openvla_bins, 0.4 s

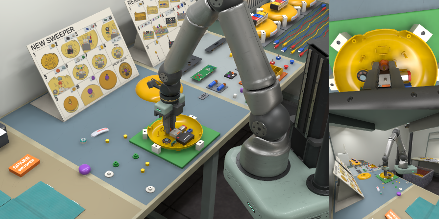R 17 64 1777, 0 82 58, 63 -45 64, 18. Base. Camera 1112, 0 -82 -58

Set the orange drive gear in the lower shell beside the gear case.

133 100 127 128 116 120 35 128 128 128
